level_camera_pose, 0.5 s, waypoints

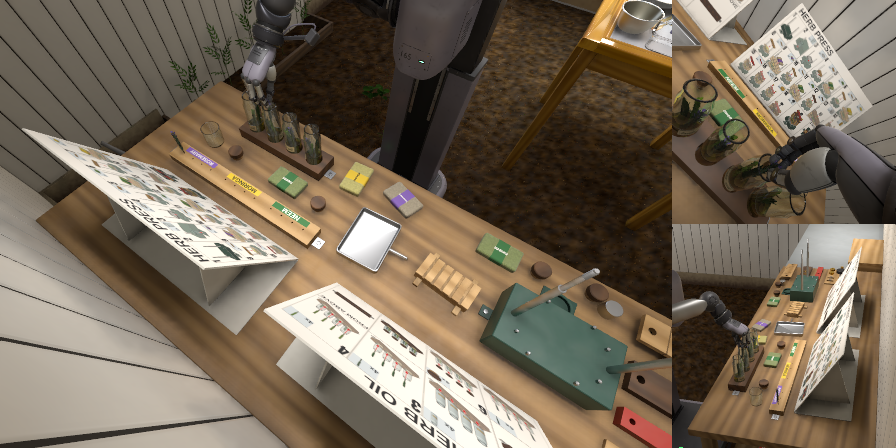R -157 510 606, 0 100 0, -58 0 -82, 2, tips 12 31 105, 20 47 106, 6 45 104, -8 35 51. Base. Camera 652, 0 87 49, 100 0 0
R461628401500600500442500418002t500500500i500500500m500500500r500500500 B500500500

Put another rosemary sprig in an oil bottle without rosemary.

R461628402500600500442500418000t501503499i499497499
